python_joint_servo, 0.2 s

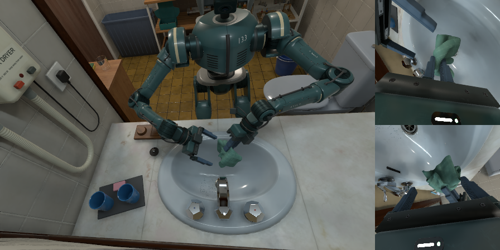R joints 47 45 -44 103 94 -66 -34, 489 -106 118, 16 75 -64, -97 25 6, 110. L joints 81 29 -85 102 78 -55 95, 485 -35 115, 24 -55 -80, -28 75 -60, 13. Torso joints 342. Base. Camera 821 -111 787, -57 -11 -81, 1 99 -15
right.servo_j([0.823, 0.794, -0.769, 1.792, 1.641, -1.154, -0.600])
right.gripper.move(0.110)
left.servo_j([1.414, 0.501, -1.491, 1.780, 1.358, -0.962, 1.659])
left.gripper.move(0.013)
torso.move(0.342)
base.move(0.000, 0.000, 0.000)

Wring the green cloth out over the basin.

right.servo_j([0.801, 0.713, -0.825, 1.769, 1.548, -1.097, -0.575])
left.servo_j([1.413, 0.502, -1.490, 1.781, 1.358, -0.961, 1.667])
left.gripper.move(0.007)
